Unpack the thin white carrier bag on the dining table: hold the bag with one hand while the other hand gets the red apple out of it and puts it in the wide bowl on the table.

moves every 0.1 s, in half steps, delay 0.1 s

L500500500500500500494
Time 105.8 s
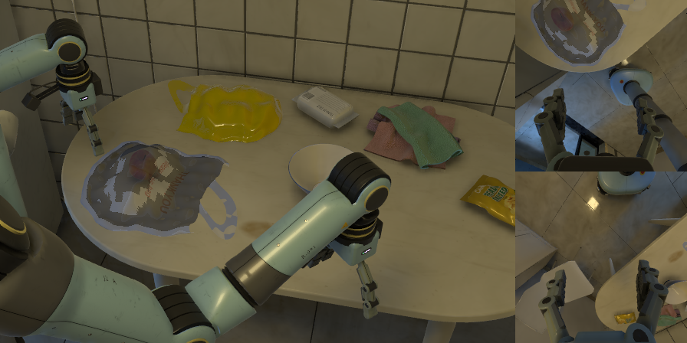C543 R539720422501600500444501583104e476690381 L415730526500600501556501417104e343690495

R500498525509514509500 L527498519501488493500
R505494566523538521500 L569494549503470485488
R508486592531556531500 L603490569502458478500
R508478596532560537500 L615486575501454477493
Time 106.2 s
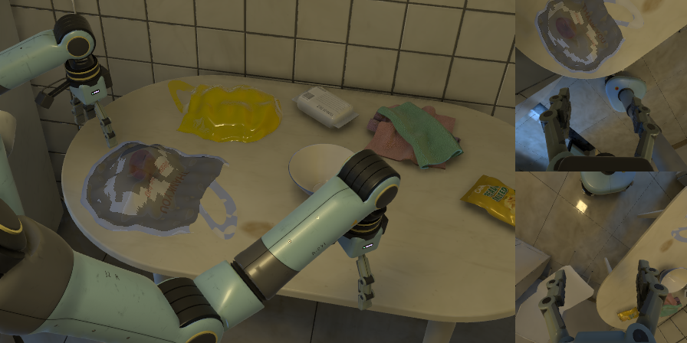C543 R539719431493599510459487590104e479688382 L424729532507600502567497426092e348691496

R503468588531560542500 L615478571500454475500
R499458581528560546500 L612470565499456473492
R498450574524558551500 L614464560497458474500
R502444572520556553500 L616460556495460475493
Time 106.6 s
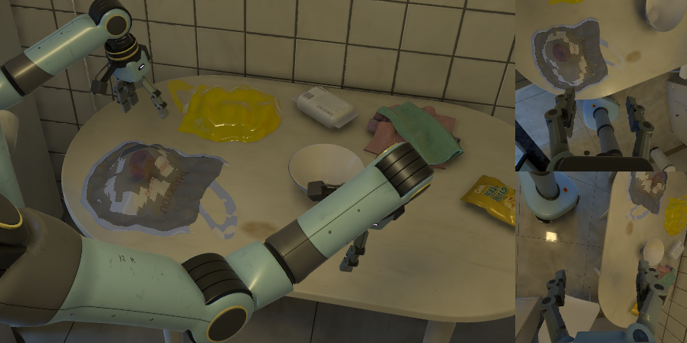C543 R540713449474589537507464593104e488680385 L447725546523597504585482450079e368692500

R505438566516554557500 L618454551494462476500
R506432561514552558500 L617448545494464476493
R507426553514548561500 L616440538494466476500
R508422551510546563500 L613436531492468477493
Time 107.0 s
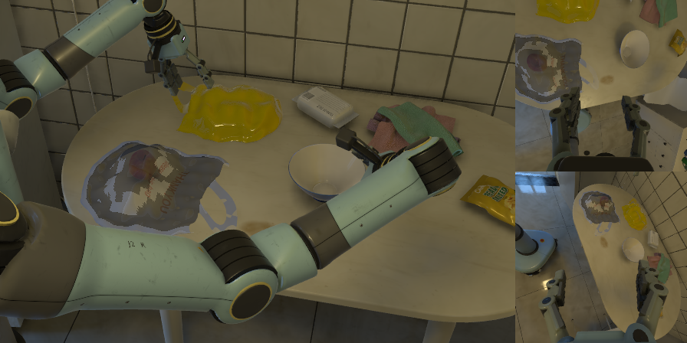C543 R541701462459571558554467578104e496671388 L471715556537593506591466475067e389686503

R512418546508544567500 L612430524492472477500
R518414540508540567500 L612426520493474479492
R515434526506528552500 L611420514491474480500
R509466511503514526500 L609416506491476480493
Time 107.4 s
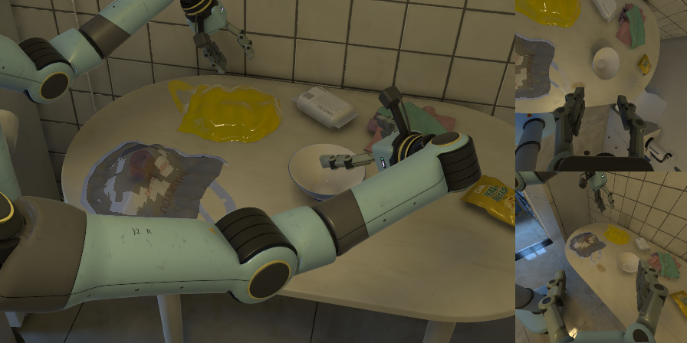C543 R544684471452546575583496556104e502662389 L494701561549587509587452495054e407676505

L602412498489478481500
L599410493490480483500
L574430493492486486500
L537464496498492492500
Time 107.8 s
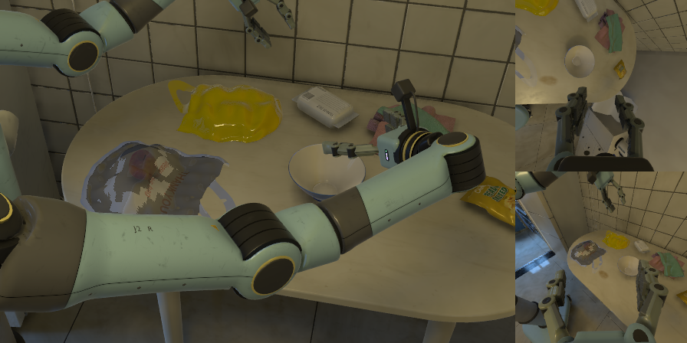C543 R545682472452542577585500553104e503660389 L515684561558581510580441512048e422662506

hold
R496498500 L497498499
L497498499
hold
